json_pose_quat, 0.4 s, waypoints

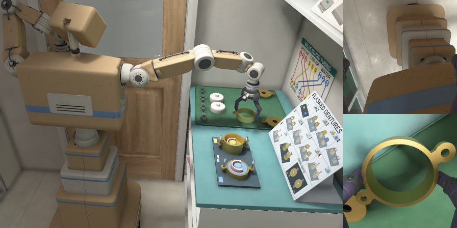R 97 -810 81, 0 -1 -100, 57 82 0, 85, tips 0 -51 147, 0 51 147. L 185 129 172, 0 0 -100, 0 -100 0, 126, tips 0 75 146, 0 -74 147. Base. Camera -1127 -482 895, 82 3 -57, 7 -100 4
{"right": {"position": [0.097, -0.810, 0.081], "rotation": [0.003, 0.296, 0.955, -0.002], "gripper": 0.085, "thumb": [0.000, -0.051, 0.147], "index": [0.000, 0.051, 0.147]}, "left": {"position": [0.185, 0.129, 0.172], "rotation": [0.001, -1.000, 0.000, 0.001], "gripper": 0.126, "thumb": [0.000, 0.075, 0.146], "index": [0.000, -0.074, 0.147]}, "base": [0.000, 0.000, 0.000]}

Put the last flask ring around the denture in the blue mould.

{"right": {"position": [-0.057, -0.775, 0.127], "rotation": [-0.002, 0.292, 0.956, -0.001], "gripper": 0.070, "thumb": [0.000, -0.029, 0.145], "index": [0.000, 0.019, 0.143]}, "left": {"rotation": [0.002, -1.000, 0.000, 0.002]}}
